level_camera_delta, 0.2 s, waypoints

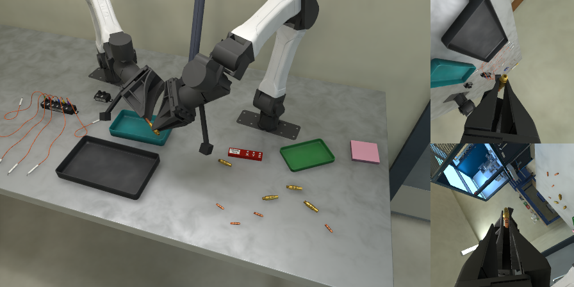R -176 569 629, 58 4 -82, 38 87 31, 27. L -139 573 592, -86 51 7, -49 -77 -40, 11. Camera 763, 0 73 69, 100 0 0

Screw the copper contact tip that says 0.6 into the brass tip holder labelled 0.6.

R500502500474498539500 L500500500500500500495
